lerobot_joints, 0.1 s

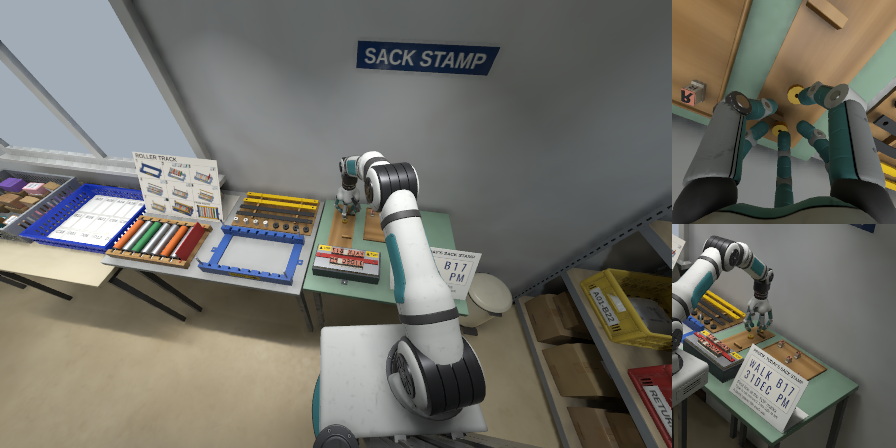R joints -9 61 64 0 55 -45, 731 104 61, -1 0 -100, 59 80 -1, 35, tips 0 -27 147, 39 -13 147, 15 20 147, -14 20 147, -27 -9 147. Torso joints 731. Base. Camera 20 185 851, 62 -2 -78, -3 -100 0
{"j1.pos": -8.7, "j2.pos": 60.8, "j3.pos": 64.5, "j4.pos": 0.2, "j5.pos": 55.3, "j6.pos": -44.9, "grip.pos": 22, "thumb_x.pos": 0.0, "thumb_y.pos": -26.7, "thumb_z.pos": 146.5, "index_x.pos": 38.9, "index_y.pos": -13.0, "index_z.pos": 147.0, "middle_x.pos": 14.6, "middle_y.pos": 20.2, "middle_z.pos": 146.8, "ring_x.pos": -14.4, "ring_y.pos": 20.3, "ring_z.pos": 147.1, "little_x.pos": -27.4, "little_y.pos": -9.0, "little_z.pos": 147.0, "t1.pos": 730.5, "forward.pos": 0.0, "left.pos": 0.0, "turn_left.pos": 0.0}

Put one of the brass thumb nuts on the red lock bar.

{"j1.pos": -8.8, "j2.pos": 68.7, "j3.pos": 50.8, "j4.pos": -0.1, "j5.pos": 60.2, "j6.pos": -49.2, "grip.pos": 22, "thumb_x.pos": 0.0, "thumb_y.pos": -26.8, "thumb_z.pos": 146.5, "index_x.pos": 38.5, "index_y.pos": -12.9, "index_z.pos": 146.9, "middle_x.pos": 14.3, "middle_y.pos": 20.0, "middle_z.pos": 146.9, "ring_x.pos": -14.1, "ring_y.pos": 20.0, "ring_z.pos": 146.9, "little_x.pos": -27.1, "little_y.pos": -8.8, "little_z.pos": 146.9, "t1.pos": 730.5, "forward.pos": -0.1, "left.pos": 0.1, "turn_left.pos": 0.0}
